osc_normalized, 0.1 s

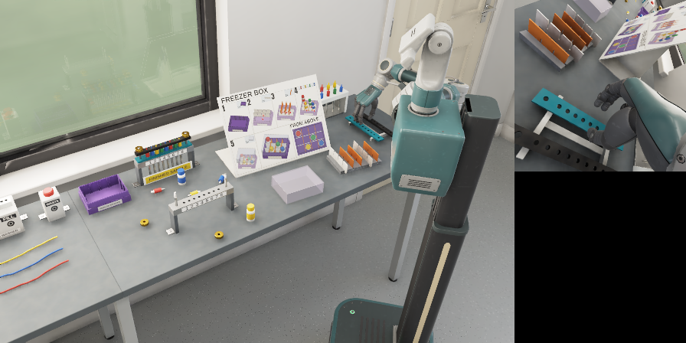R 187 -608 63, 0 0 -100, 72 70 0, 38, tips 15 21 124, 24 73 125, 6 74 125, -10 40 66, -21 39 59. Base. Camera 221 1261 1163, 18 -78 -61, -97 -23 1

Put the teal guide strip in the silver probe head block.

[0.000, 0.000, 0.000, 0.000, 0.000, 0.000, 0.14, 0.000, 0.000, 0.000, 0.000, 0.000, 0.000, 0.000, 0.000, 0.000, 0.000, 0.000, 0.000, 0.000, 0.000, 0.000, 0.000, 0.000, 0.000]
